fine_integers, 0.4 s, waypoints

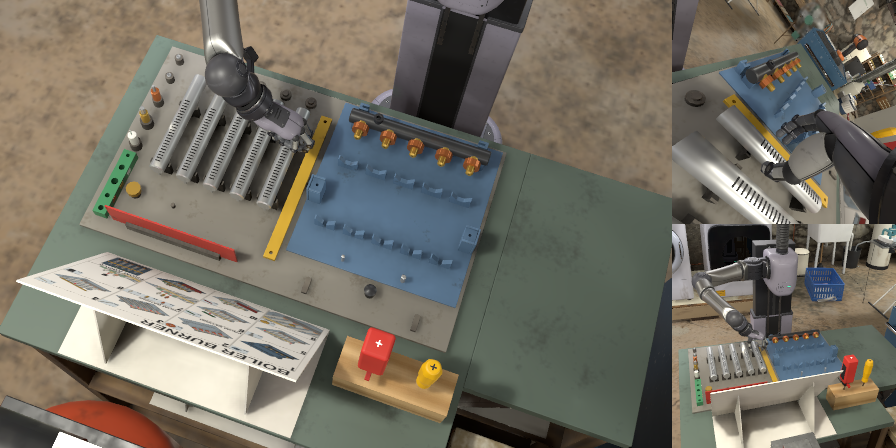R 426 -219 69, 0 0 -100, 0 100 0, 37, tips 12 14 104, 20 64 105, 5 64 105, -8 34 56. Base. Camera 1071 61 1344, -37 -11 -92, -33 94 3
42592,-21924,6941,21,31400,37,3712,1236,1430,10419,2003,6416,10536,508,6386,10494,-844,3359,5604,0,0,0

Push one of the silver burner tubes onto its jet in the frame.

42592,-21924,4541,44,31463,25,3686,1250,1404,10421,2005,6366,10552,511,6377,10497,-767,3359,5566,14,21,4
